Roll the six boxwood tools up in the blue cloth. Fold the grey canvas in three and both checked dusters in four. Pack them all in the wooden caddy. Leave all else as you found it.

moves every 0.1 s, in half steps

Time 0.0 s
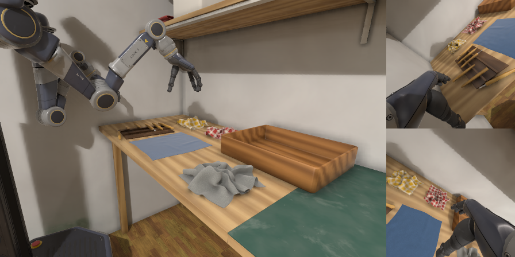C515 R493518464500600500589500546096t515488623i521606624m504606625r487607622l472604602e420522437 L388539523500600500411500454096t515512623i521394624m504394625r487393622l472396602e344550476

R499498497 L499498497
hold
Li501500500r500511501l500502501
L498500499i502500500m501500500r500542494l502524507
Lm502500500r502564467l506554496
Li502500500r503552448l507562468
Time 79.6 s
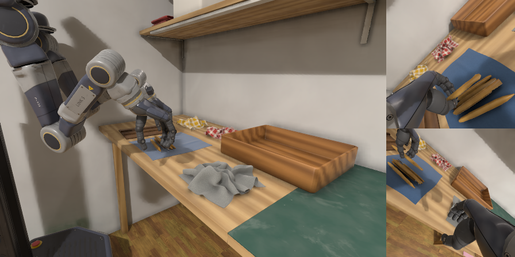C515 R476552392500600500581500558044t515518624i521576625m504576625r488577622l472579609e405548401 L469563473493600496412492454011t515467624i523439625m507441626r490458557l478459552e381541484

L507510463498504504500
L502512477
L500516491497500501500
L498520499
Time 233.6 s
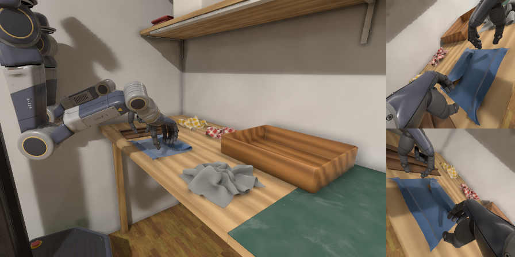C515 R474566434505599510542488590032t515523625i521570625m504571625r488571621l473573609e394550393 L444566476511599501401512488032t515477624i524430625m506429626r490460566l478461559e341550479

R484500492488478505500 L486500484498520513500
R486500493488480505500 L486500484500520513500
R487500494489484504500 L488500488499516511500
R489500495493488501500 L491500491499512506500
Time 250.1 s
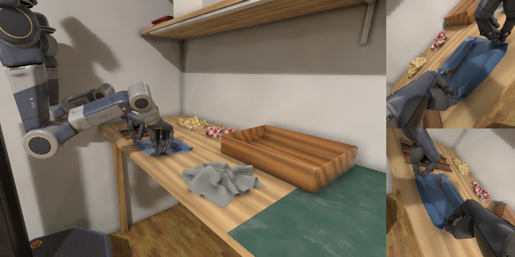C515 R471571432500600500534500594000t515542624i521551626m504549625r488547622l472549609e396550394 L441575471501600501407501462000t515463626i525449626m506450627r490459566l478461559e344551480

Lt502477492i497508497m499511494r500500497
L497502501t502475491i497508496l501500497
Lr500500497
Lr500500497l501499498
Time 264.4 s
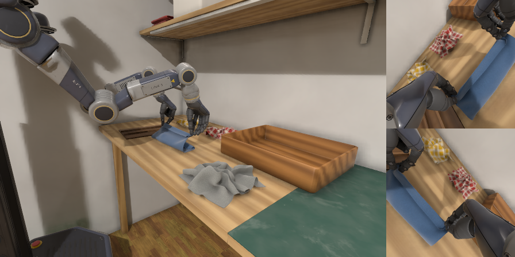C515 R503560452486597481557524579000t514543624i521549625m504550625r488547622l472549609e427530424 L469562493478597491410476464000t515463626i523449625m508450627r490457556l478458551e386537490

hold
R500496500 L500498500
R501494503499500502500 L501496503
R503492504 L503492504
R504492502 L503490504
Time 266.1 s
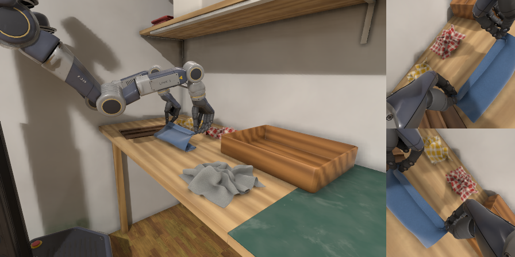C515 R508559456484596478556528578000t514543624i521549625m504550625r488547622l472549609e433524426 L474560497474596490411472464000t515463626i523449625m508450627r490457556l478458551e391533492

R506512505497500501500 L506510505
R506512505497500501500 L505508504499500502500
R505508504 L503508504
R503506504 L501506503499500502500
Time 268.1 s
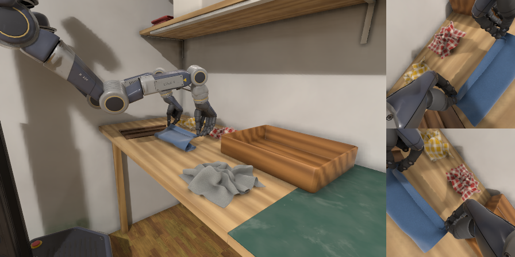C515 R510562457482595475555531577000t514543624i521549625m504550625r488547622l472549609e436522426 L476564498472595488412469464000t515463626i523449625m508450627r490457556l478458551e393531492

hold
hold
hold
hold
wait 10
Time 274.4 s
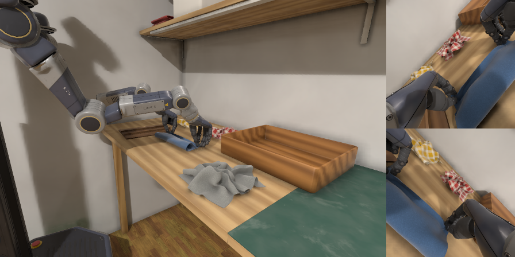C515 R509574457502600502564497577000t514543624i521549625m504551625r488547622l472549609e419538418 L475574497503600501409503459000t515463626i523449625m508451626r490457556l478458551e373544487

hold
hold
hold
hold
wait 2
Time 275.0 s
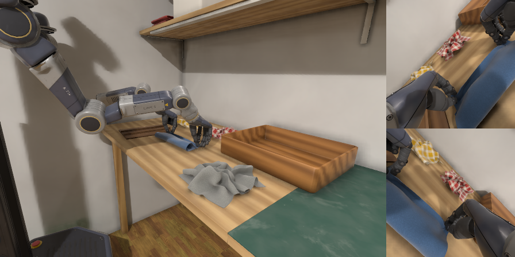C515 R509574457502600502564497577000t514543624i521549625m504551625r488547622l472549609e419538418 L475574497503600501409503459000t515463626i523449625m508451626r490457556l478458551e373544487

hold
hold
hold
hold
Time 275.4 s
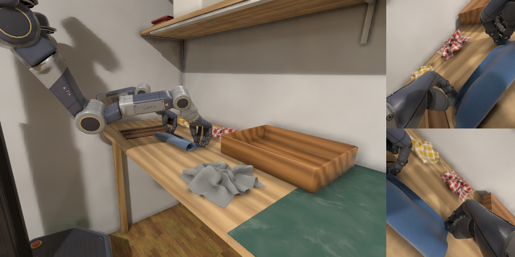C515 R509574457502600502564497577000t514543624i521549625m504551625r488547622l472549609e419538418 L475574497503600501409503459000t515463626i523449625m508451626r490457556l478458551e373544487

hold
hold
hold
hold
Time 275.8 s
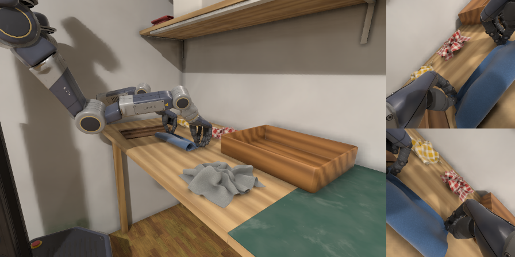C515 R509574457502600502564497577000t514543624i521549625m504551625r488547622l472549609e419538418 L475574497503600501409503459000t515463626i523449625m508451626r490457556l478458551e373544487

hold
hold
hold
hold
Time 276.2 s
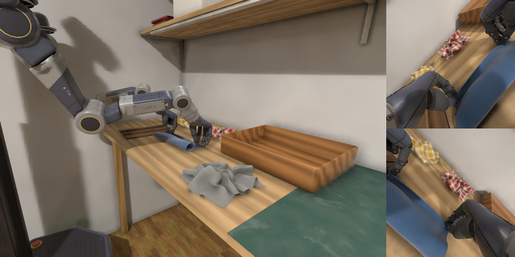C515 R509574457502600502564497577000t514543624i521549625m504551625r488547622l472549609e419538418 L475574497503600501409503459000t515463626i523449625m508451626r490457556l478458551e373544487

hold
hold
hold
hold
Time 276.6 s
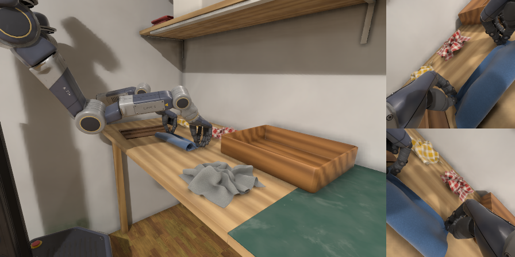C515 R509574457502600502564497577000t514543624i521549625m504551625r488547622l472549609e419538418 L475574497503600501409503459000t515463626i523449625m508451626r490457556l478458551e373544487

hold
hold
hold
hold
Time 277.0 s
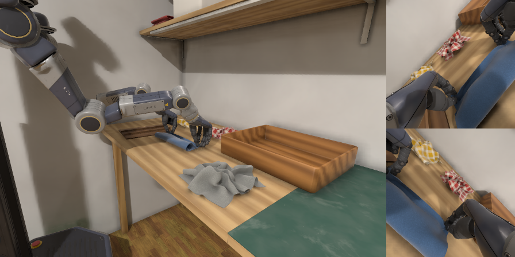C515 R509574457502600502564497577000t514543624i521549625m504551625r488547622l472549609e419538418 L475574497503600501409503459000t515463626i523449625m508451626r490457556l478458551e373544487

hold
hold
hold
hold
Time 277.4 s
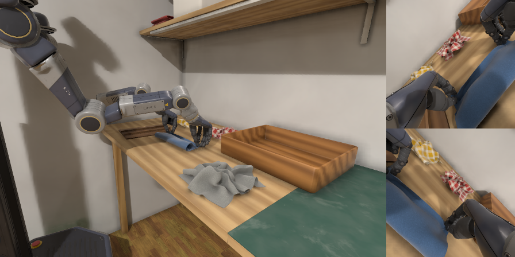C515 R509574457502600502564497577000t514543624i521549625m504551625r488547622l472549609e419538418 L475574497503600501409503459000t515463626i523449625m508451626r490457556l478458551e373544487

hold
hold
hold
R499500502503500499500 L500500500501500498500
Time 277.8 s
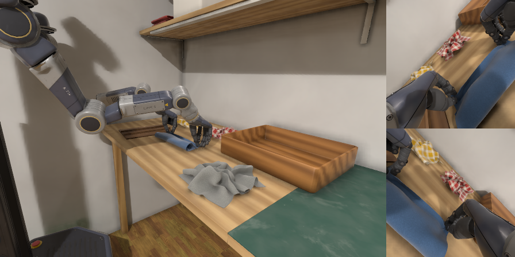C515 R509574457502600502564497577000t514543624i521549625m504551625r488547622l472549609e419538418 L475574497503600502409504459000t515463626i523449625m508451626r490457556l478458551e373544487

R501500503t502511495i499495497m500498498r499503500l500503500 Lt501482494i499506498m497506496r500501502l500501501
R501500503503500499500t501500499i500504500m500505500r500507500l499506500 L502500501501500498500t500494497i500497500m498497498r500503504l501503503
R501498503504500497500t501491500i500511501m500510500r500512500l499513501 L501500503502500496500t500503499i500491500m500489499r500502508l501502507
R501498503t501488501i500512500m500510500r501508499l500509500 L501500503t500506499i500490500m500489499r500501505l501501505
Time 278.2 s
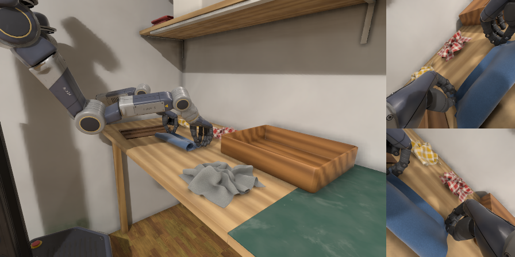C515 R510574458504600505564494576002t515539623i521555626m504557625r488556622l471558610e419538418 L475575498505600502409505459003t515462624i524444625m507444625r490460562l479461556e373544487

R501498503501500498500i500511500m500507500r500508500 L502498501502500496500t500508500i500491500m500490500r500500503l500500503
R501498503501500498500t500495501i500504500m500503500l501504499 L504498502t500504500i500496500m499496500r500500502l500500502
R503498504t500499500 L504498502i500499500m500499500
R504500506m500499500 L505498503i500501500m500501500r500500502
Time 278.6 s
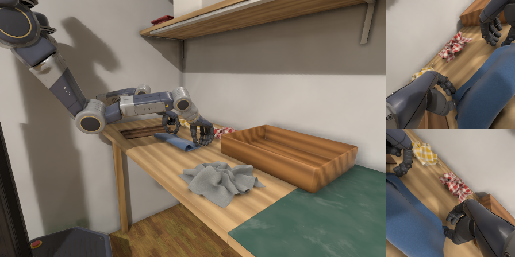C515 R511574459504600505564493576015t515532624i521562626m504562625r488561622l473563609e420538418 L477574498506600503409507459015t515468624i524438626m506438625r490460564l478461558e373544487

R504500506i500499500 L506500505r500500502l500500501
R504500506 L506500505
R506500505 L506498505
R508500506 L508498506
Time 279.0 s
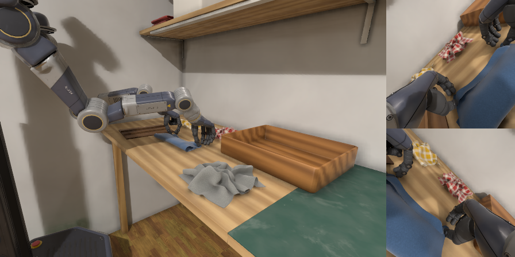C515 R512575460504600505564493576014t515532624i521561626m504561625r488561622l473564609e421537419 L478575500506600503409507459015t515468624i524438626m506439625r490460566l478461559e374544488

R507500508 L510500507
R507500508501500498500 L508500506
R507500508t500501500 L508500506
R507500508 L510498507
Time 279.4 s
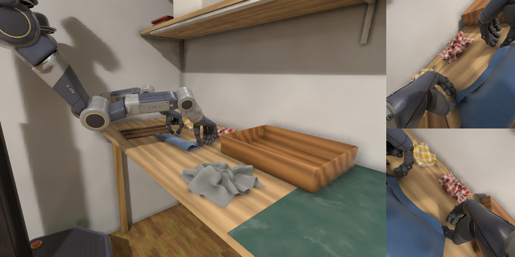C515 R514575462505600505564493576014t515532624i521561626m504561625r488561622l473564609e423535420 L481575501506600503409507459015t515468624i524438626m506439625r490460566l478461559e376543488

R508500506 L510498507
R508500506 L510500507
R508500506 L510500507
R508500506 L508498506
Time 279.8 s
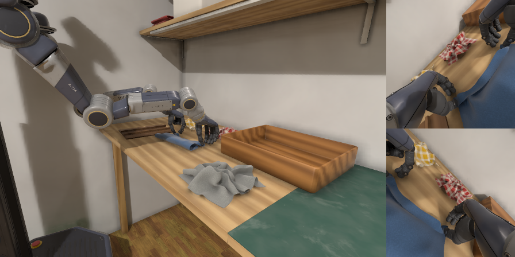C515 R516575464505600505564493576014t515533624i521561626m504561625r488561622l473564609e425534420 L483575503506600503409507459015t515468624i524438626m506439625r490460566l478461559e379541489

R507498503 L505498507
R504494500 L503494508
R504486500t499500501 L500486509
R504478497t499500500 L499478511
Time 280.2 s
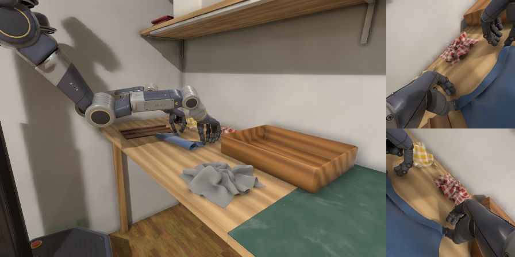C515 R518573464505600505564493576014t515533625i521561626m504561625r488561622l473564609e426533421 L484573505506600503409507459014t515468624i524438626m506439625r490460566l478461559e380541490

R504474495 L499472511
R504474497 L498474508
R502478496t500499500e508488511 L497480507
R501486498
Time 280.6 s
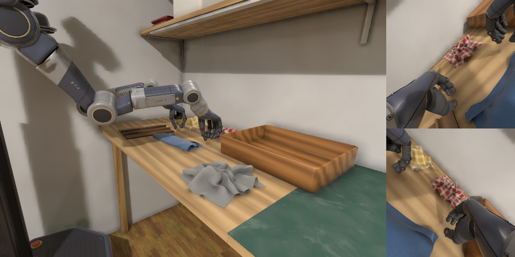C515 R519568463505600505564493576014t515533624i521561626m504561625r488561622l473564609e428531422 L484569507506600503409507459014t515468624i524438626m506439625r490460566l478461559e381540491

hold
L498498499
hold
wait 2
R490492497t501492500i500508500m500508500r500509500l500508500 L491490505500502500500t500503500i500497500m500497500
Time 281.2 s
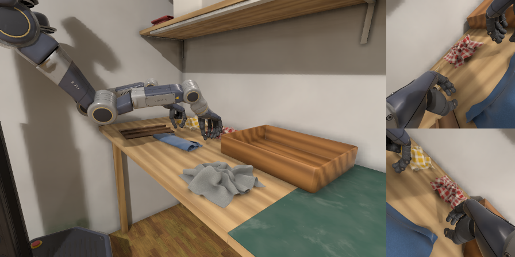C515 R519568463505600505564493576014t514532624i521561626m504561625r488561622l473564609e428531423 L484568507506600503409507459014t515468624i524438626m506439625r490460566l478461559e381540491

R484484497499500502500t501484500i500516500m500513500r500517500l500513501 L485480513499502502500
R477480498t500477500i500521500m500519500r500522500l498523500 L479472521499502502500i500498500e498498517
R474478499499502502500t500482500i500518500m500516500r500516500l500517500 L475468524499504502500
R471482499m500513500r500510500 L475470524498504504500
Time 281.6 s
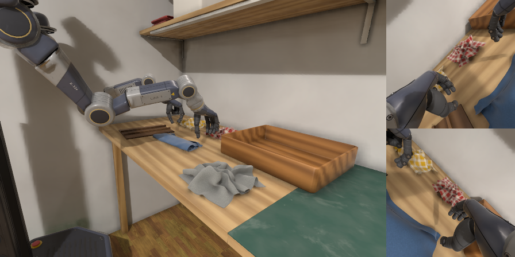C515 R514564463504600505565494576058t515510625i521584626m504581625r487584622l472587610e425532423 L480562511505600502408505462020t515471624i524436626m506436625r490460566l478461559e380540493

R470486499497502501500l501503499 L473474524498504504500t500504500i500496500m500496500
R464494500497502501500 L467476526498502504500t500505500i500495500m500495500
R458496504500504500500 L463480526498502504500
R448498506500504500500l500501500 L456482526
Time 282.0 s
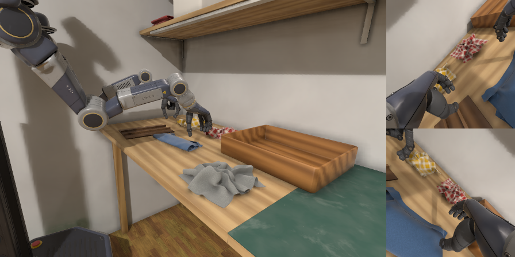C515 R506562464504600504567494574064t515507625i521586626m504586625r487587622l472589609e419536422 L472557517502600501407503463029t515475624i524431626m507431625r490460566l478461559e378540495

R443498508500506500500 L452482526499504502500
R442500510500506500500 L452482526498504504500
R444500510500504500500 L453486524
R448500510500504500500 L460488518499502502500
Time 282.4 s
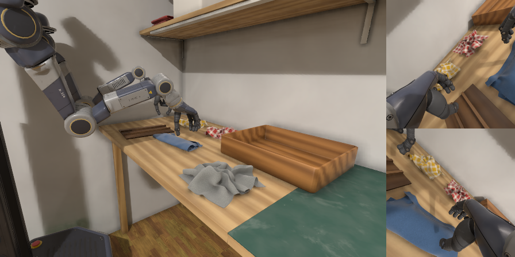C515 R493562466504600504569494572064t515507625i521586626m504586625r487587622l472589609e409541418 L462554523501600500406501465030t515476624i524431626m507431625r490460566l478461559e373542496

R454500509 L465490512
R461500508501504503500 L474492507
R467502508 L480494504
R469508509500502500500 L483496503
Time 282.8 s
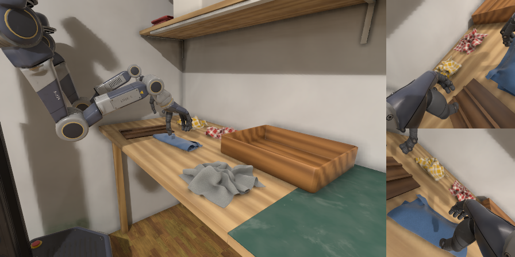C515 R485563468504600504571495570064t515507625i521586626m504586625r487587622l472589609e404544415 L457553524501600500406501466030t515476624i524431626m507431625r490460566l478461559e371543496

R470510507 L484496501
R472512507500502500500 L485496499
R477512507 L487496498
R483512503 L491498500
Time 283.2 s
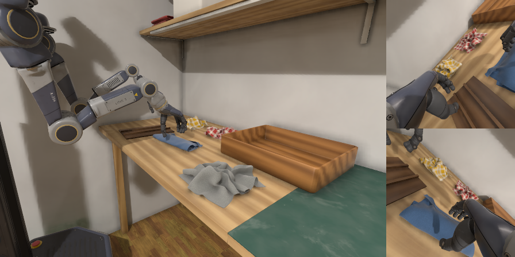C515 R480566470504600504572494569064t515507625i521586626m504586625r487587622l472589609e400545411 L454552525501600500406500466030t515476624i524431626m507431625r490460566l478461559e369544495

R490512502 L494498499
R495512502
R496512500
R498512499
